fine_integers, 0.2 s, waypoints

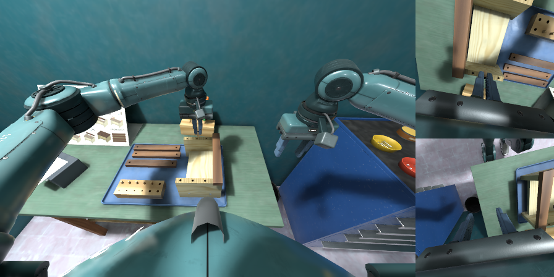R 368 -236 245, 0 1 -100, 2 100 1, 50. L 512 37 200, -1 -1 -100, 3 100 -1, 6. Base. Head 0 45. Camera 110 0 559, 71 0 -71, 0 -100 0
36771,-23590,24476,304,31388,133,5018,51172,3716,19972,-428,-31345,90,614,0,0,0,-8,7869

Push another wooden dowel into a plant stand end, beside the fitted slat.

36807,-23585,24518,307,31381,154,5018,54255,417,18872,-435,-31464,123,15,1,-2,2,-4,7869
